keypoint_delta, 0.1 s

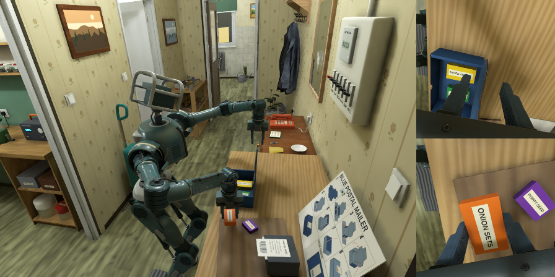R 44 771 788, 0 100 0, 100 0 -4, 49. L 234 622 1181, -3 100 -10, 97 0 -24, 44. Base. Camera 856, -3 44 90, 100 7 0

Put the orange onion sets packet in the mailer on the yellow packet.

R505462498505500499496500502 L500500500 B500500500
